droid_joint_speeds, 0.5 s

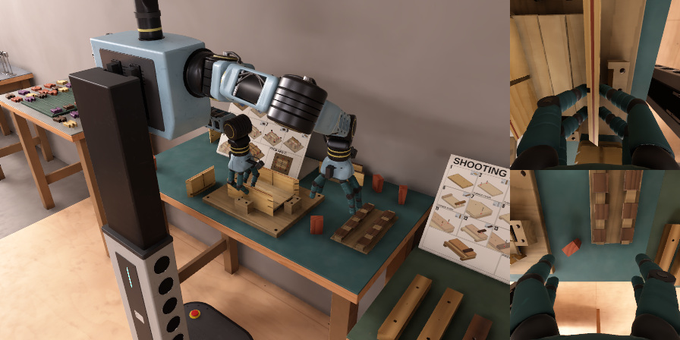R joints 75 112 -106 125 -104 63 -74, 259 -454 150, 0 0 -100, 0 -100 0, 111, tips 19 -63 131, 19 64 131, -19 64 131, -19 -64 131. L joints 42 -6 -94 92 39 -93 97, 237 -128 79, 6 -1 -100, -100 2 -6, 8, tips 19 10 131, 19 -14 131, -19 -13 131, -19 11 130. Torso joints 878. Base. Camera -592 -915 781, 65 58 -49, 65 -76 -4

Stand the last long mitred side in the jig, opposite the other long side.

[0.00, 0.00, 0.00, 0.00, 0.00, 0.00, 0.00, 0.00, 0.000, -0.005, 0.000, 0.000, 0.000, 0.000, 0.000, 0.000, 0.000, 0.000, 0.000, 0.000, 0.00, 0.01, 0.03, -0.01, 0.04, 0.00, -0.03, 0.86, 0.000, 0.037, 0.014, 0.000, -0.057, 0.024, 0.000, -0.052, 0.022, 0.000, 0.051, 0.024, 0.000, 0.000, 0.000, 0.000]
